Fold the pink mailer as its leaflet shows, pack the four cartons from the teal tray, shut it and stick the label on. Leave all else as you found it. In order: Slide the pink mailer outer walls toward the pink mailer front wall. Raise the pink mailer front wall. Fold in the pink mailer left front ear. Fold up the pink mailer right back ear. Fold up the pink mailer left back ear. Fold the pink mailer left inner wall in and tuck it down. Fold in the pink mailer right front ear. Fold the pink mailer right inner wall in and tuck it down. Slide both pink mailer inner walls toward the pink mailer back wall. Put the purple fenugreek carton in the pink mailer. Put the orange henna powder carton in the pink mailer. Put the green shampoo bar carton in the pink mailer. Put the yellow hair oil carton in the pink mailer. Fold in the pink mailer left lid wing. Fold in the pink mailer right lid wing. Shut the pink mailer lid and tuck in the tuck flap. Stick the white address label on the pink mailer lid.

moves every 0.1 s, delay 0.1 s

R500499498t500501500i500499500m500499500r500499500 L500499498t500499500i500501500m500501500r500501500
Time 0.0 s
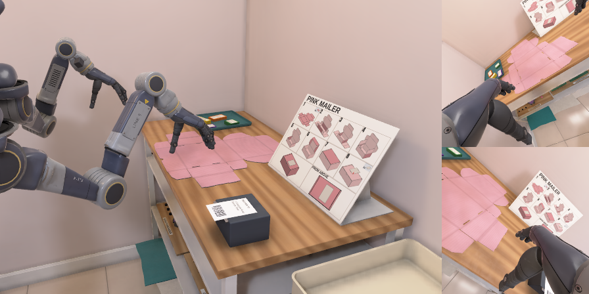C522 R477600501500600500591500542096t515488623i521606624m504606625r487607622l472604602e424608451 L396585570500600500409500458096t515512623i521394624m504394625r487393622l472396602e333599559

R508499495501500498500t500509501i500491501m500491500r500491500l500493504 L509500498501501499500t500491501i500509501m500509500r500509500l500507504e499498501
R520500490503500495500t500511501i500487501m500488500r500488500l500491505 L523503497502503497500t500489501i500513501m500512500r500512500l500509505e496495502
R531500485503500493500t500515501i500486501m500488500r500488500l501491504 L536505496503504496500t500485501i500514501m500512500r500512500l501509504e495490504
R539500482503500493500t500513500i500488500m500488500r500488500l501490504 L544506496503504495500t500487500i500512500m500512500r500512500l501510504e499486506
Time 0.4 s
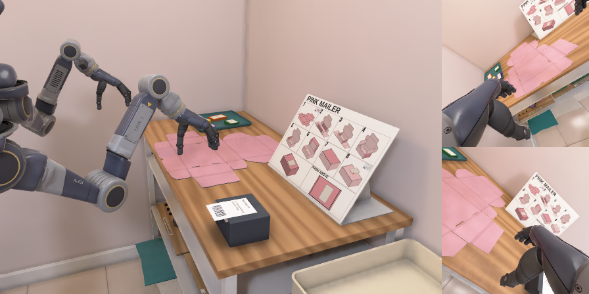C522 R483600499505600502591495542083t515497624i521595625m504597625r488597622l472597606e425610449 L403586570503600502408503461083t515503624i521405625m504403625r488403622l472403606e332598559

R542500481504500493500t500513500i500489500m500488500r500488500l500492503 L548507496503503495500t500487500i500512500m500512500r500512500l500508503e512492506
R543500481504500493500t500513500i500489500m500488500r500488500l500486502 L548507496503503495500t500487500i500511500m500512500r500512500l500513502e523498505
R543500481504500493500t500513500i500488500m500488500r500488500l500487500 L548507496503504495500t500487500i500512500m500512500r500512500l500513500
R543500481504500492500t500511500i500488500m500488500r500488500l500490499 L548507496504504495500t500489500i500512500m500512500r500512500l500510499
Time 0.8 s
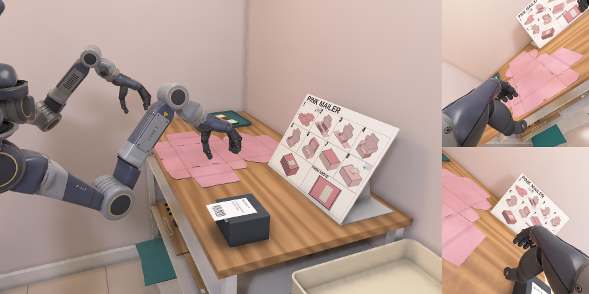C522 R505600490516598508589482541049t515515624i521579626m504580625r488581622l473580610e432611442 L427589569510599506406511467049t515485624i521422626m504420625r488419622l473419610e340594562

R542500481504500492500t500509500i500487500m500488500r500488500l500491499 L549507496504504495500t500491500i500513500m500512500r500512500l500509499e534508498
R542500480503500493500t500509500i500487500m500488500r500488500l500487500 L549507496503504494500t500491500i500513500m500512500r500512500l500513500e533507497
R543500480503500493500t500509500i500489500m500488500r500488500l500487500 L549507496503504494500t500491500m500512500r500512500l500513500
R543499481504500492500t500510500m500495500r500494500l500495500 L548507496504504495500t500490500i500507500m500505500r500505500l500507500
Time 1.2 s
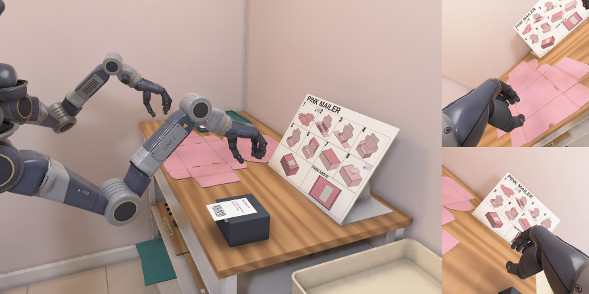C522 R525601482527596512587471541023t515526625i521563626m504565626r488566622l472567609e438610437 L449593568518598509406519473023t515474625i521437626m504435626r487434622l472433609e354596562

R538499483504500492500t500504500m500494500r500495500l500496500 L548507496504504495500t500496500m500506500r500505500l500505500
R532500485504501493500t500504500 L548507496504504495500t500496500r500503500
R522500489503501495500t500503499i500497499m500498499l500497500 L548507496503504495500t500497499i500503499m500502499
R512499493502500497500t501514495i500492497m500497498 L549506496503504495500t501486496i500507497m500503498e529495493
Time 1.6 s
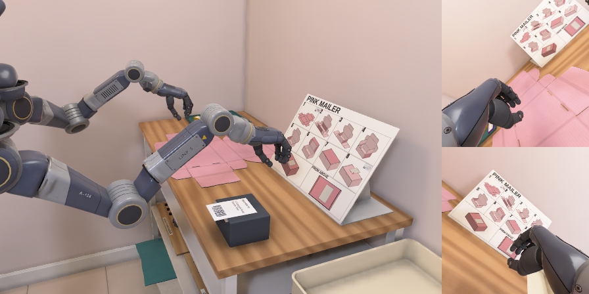C522 R540601476536592517584461538012t515533624i521560626m504560625r488561622l472563609e442609433 L470596567524596512406526480012t515468624i521441626m504440625r488439622l472438609e367595559

Rt500502500i500500499m500499500 L548507497504503494500t500498500i500500499m500501500e529494492
R500500498i500502501m500500501 L548507497504503494500i500498501m500500501e530495490
R499500499 L544506497503504495500
Rt500497501i500502501 L537505497503504496500i500498501
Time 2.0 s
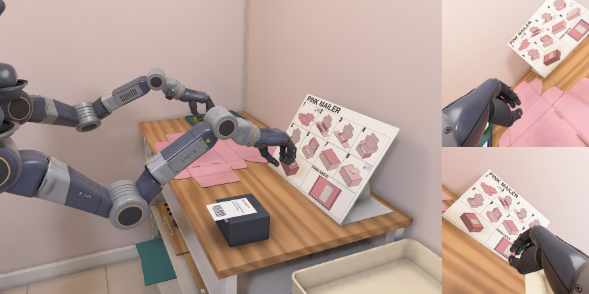C522 R541601476537591517583459538009t515535624i521559625m504559625r488561622l472562609e442609432 L492599566532594515407533487009t515465624i521441625m504440625r488440622l472438609e380592556

L526503497503502496500
L514501498502501497500t500501500
L505500499
hold
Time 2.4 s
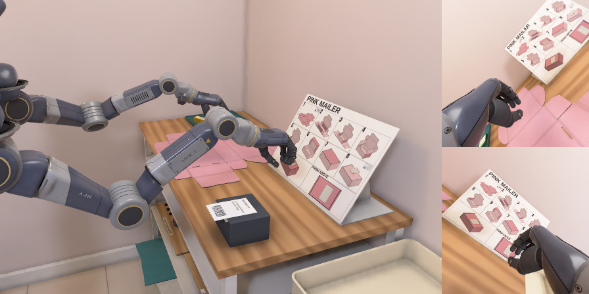C522 R541601476537591517583459538010t515534624i521560625m504560625r488561622l472562609e442609432 L500601565535592516408537490010t515466624i521440626m504440625r488440622l472438609e385592553

hold
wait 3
R499498498 L498498498
hold
hold
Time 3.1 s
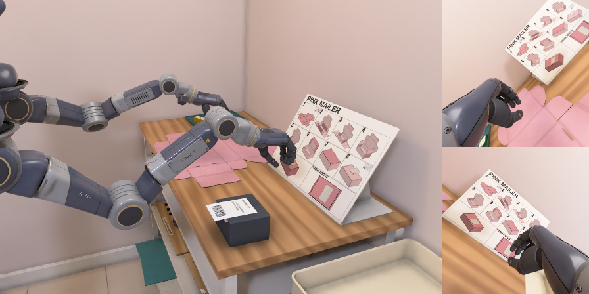C522 R541600476537591517583459538010t515534624i521560625m504560625r488561622l472562609e442609432 L500600565535592517408537490011t515466624i521440626m504440625r488440622l472438609e385592553

hold
B500503500
B500511499
R498499500 B500521497
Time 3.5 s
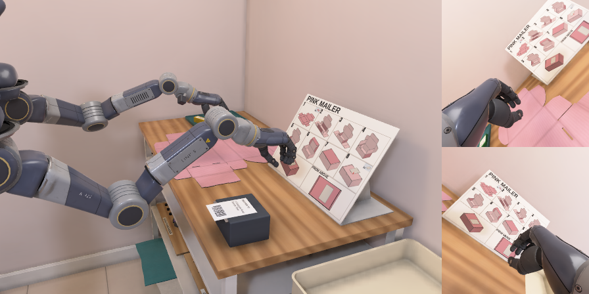C522 R541600476537591518583459538010t515534624i521560625m504560625r488561622l472562609e442609432 L499600565535592517408537490011t515466624i521440626m504440625r488440622l472438609e384592554

B500531496
B500540495
B500548495
B499555494
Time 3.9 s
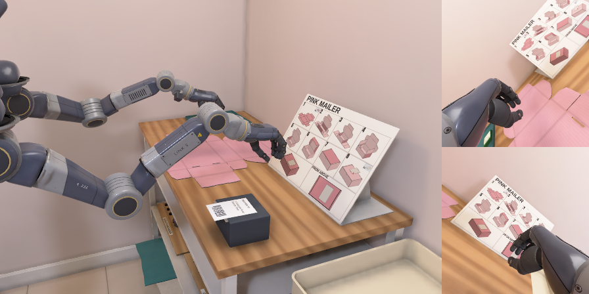C522 R534600489537591517584459537010t515534624i521560625m504560625r488561622l472562609e434609448 L494600580535592516408537492011t515466624i521440626m504440625r488440622l472438609e378592570

B499559493
B500562492
B500563493
B500562493
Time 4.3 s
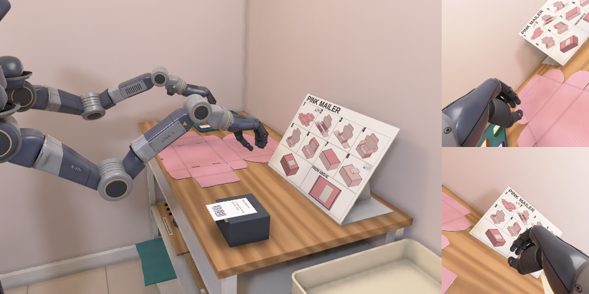C522 R523600510537591516584459535010t515534624i521560625m504560625r488561622l472562609e423609471 L485600601536592515407537494011t515466624i521440626m504440625r488440622l472438609e370592594

B500559493
B500556493
B500550494
B500542495
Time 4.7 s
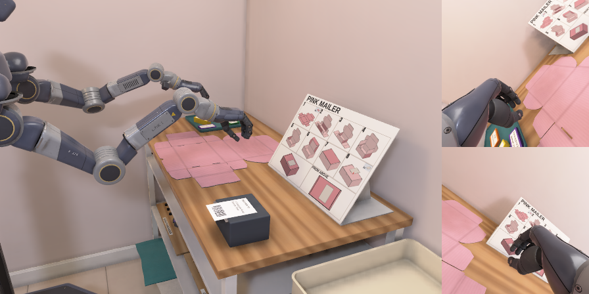C522 R514600530538591515585459533010t515534624i521560625m504560625r488561622l472562609e413609492 L478600622536592514407537496011t515466624i521440626m504440625r488440622l472438609e363592616

R500500497500500500500 B500533496
B500524497
B500514499
hold
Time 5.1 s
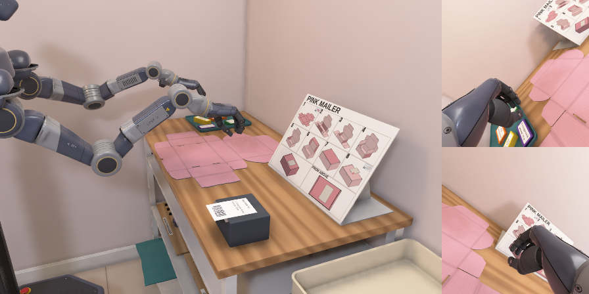C522 R511600538538591514585459533010t515534624i521560625m504560625r488561622l472562609e409609501 L475600631536592514407537496011t515466624i521440626m504440625r488440622l472438609e360592626

hold
hold
hold
hold
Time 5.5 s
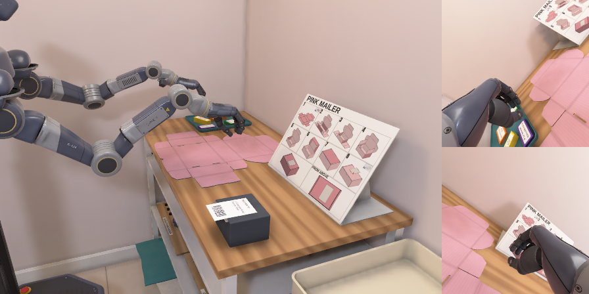C522 R511600538538591515585459532010t515534624i521560625m504560625r488561622l472562609e409609501 L475600630536592514407537497011t515466624i521440626m504440625r488440622l472438609e360592626

hold
hold
hold
R501513499 L501512499
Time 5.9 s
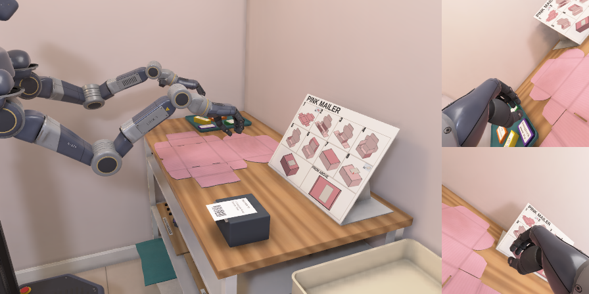C522 R511600538538591515585459533010t515534624i521560625m504560625r488561622l472562609e409609501 L475600630536592514407537496011t515466624i521440626m504440625r488440622l472438609e360592626

R503527500 L504527500
R506538502 L507538502
R508542503 L508543503
R509544503 L509543502
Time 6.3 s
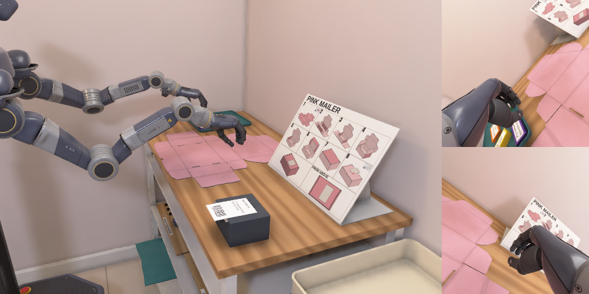C522 R513616539538592515585460533010t515534624i521560625m504560625r488561622l472562609e406614499 L478616632536592514407537496011t515466624i521440626m504440625r488440622l472438609e360598623

R509541502 L510540502
R509534502 L509534503e508504491
R507527502 L508527503e508500493
R504519502 L504519501
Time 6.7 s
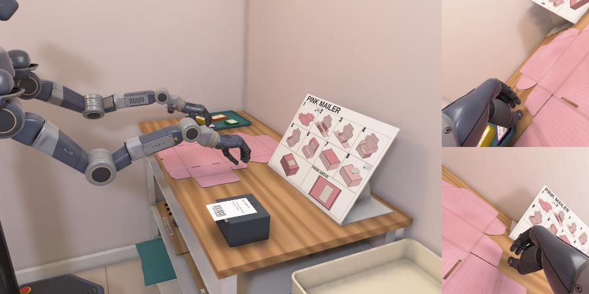C522 R518632541538591515585460533010t515534624i521560625m504560625r488561622l472562609e406616498 L483632633536592514407537496011t515466624i521440626m504440625r488440622l472438609e362601619

R500514500 L500514499
R499510499 L499510499
R499508499 L499507499500501500500
L499507499
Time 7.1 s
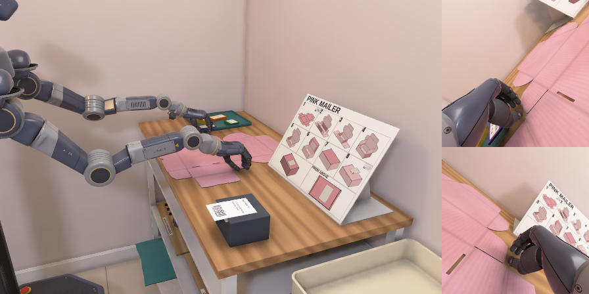C522 R518636541538591515585459532009t515536624i521560625m504560625r488561622l472562609e405616497 L483636633537592514407538497009t515464624i521440626m504440625r488440622l472438609e363602618

R500506500
Lt501504501
Rt499496501
R500505500 L500505499t501505502
R497502500t499495501 L498502496
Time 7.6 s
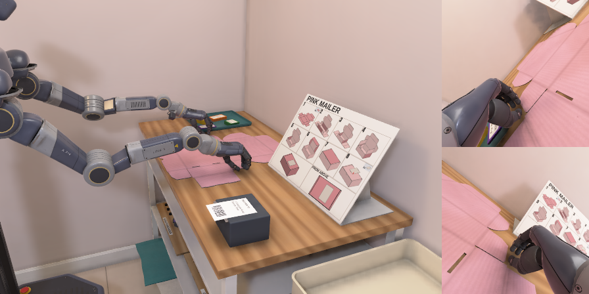C522 R518636541538591515585459532008t515537624i521560625m504560625r488561622l472562609e405616497 L483636633537592514407538497008t514463623i521440626m504440625r488440622l472438609e363602617

R492500499 L495499492500500500500t501506502
R484499496t500494502 L487499489t502507502
R477499493t500493502 L478499488t503507502
R474499491 L472500489500499500500
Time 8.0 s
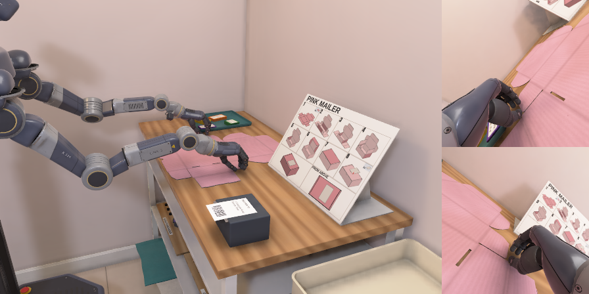C522 R513636540538591515585459532009t515535624i521560625m504560625r488561622l472562609e400621496 L479635629537592514407538497010t515465625i521440626m504440625r488440622l472438609e358606619

R473500490500499500500t500494501 L470501489t502506501
R472501490 L468501488500499501500
R470502490 L466501487499499501500e473518499
R468501489500499501500 L465501487499499501500t500504501e472518497
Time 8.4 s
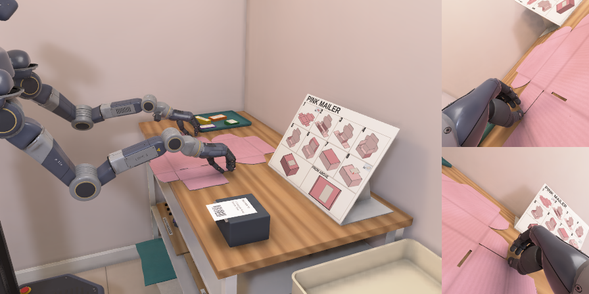C522 R502635536539591515585458533011t515533625i521560625m504560625r488561622l472562609e394627494 L467635625537592515408538496012t516467625i521440626m504440625r488440622l472438609e349613619

R468501488500498501500t501496501 L465501487500499501500e473518493
R470501489 L467501487500499501500e475517491
R473501490499499501500 L470502489500499501500e478515491
R478501492 L476502491500499501500t500503500e482511492
